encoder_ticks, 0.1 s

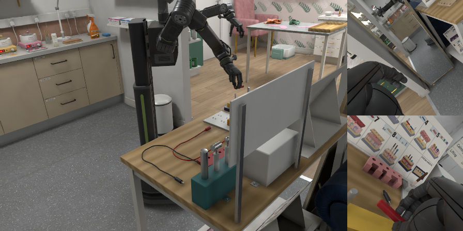R joints -21 133 -6 130 57 -66 133, 419 -440 977, 7 -16 -99, 45 -88 17, 7, tips 13 29 105, 20 49 105, 6 48 105, -8 34 48, -18 34 44. L joints 100 66 -83 103 101 -68 -6, 522 249 1090, 0 0 -100, -72 70 0, 77, tips 13 5 105, 20 -84 106, 5 -84 106, -8 -34 55, -18 -33 50. Torso joints 700. Base. Camera 180 -1822 1495, -5 90 -43, 100 3 -6
1810,3565,1980,3527,2699,1300,3558,7,13,29,105,20,49,105,6,48,105,-8,34,48,-18,34,44,3183,2795,1107,3218,3199,1277,1981,77,13,5,105,20,-84,106,5,-84,106,-8,-34,55,-18,-33,50,700,0,0,2048

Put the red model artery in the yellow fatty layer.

1781,3540,1977,3554,2555,1335,3551,0,14,41,101,19,45,104,5,43,103,-8,34,48,-18,34,44,3183,2794,1107,3218,3199,1277,1982,77,13,6,105,20,-84,106,5,-84,106,-8,-34,55,-18,-33,49,700,0,0,2048
